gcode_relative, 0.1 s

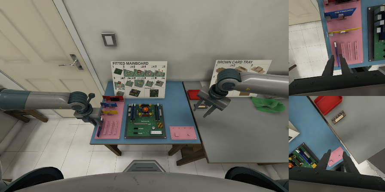R 435 -331 173, 0 0 -100, -71 -71 0, 50. L 405 302 70, 0 0 -100, 0 -100 0, 22. Base. Head 0 52. Camera 130 0 719, 61 0 -79, 0 -100 0

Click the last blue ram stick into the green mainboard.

T2 G91 G1 X-0.6 Y0.4 Z-6.1
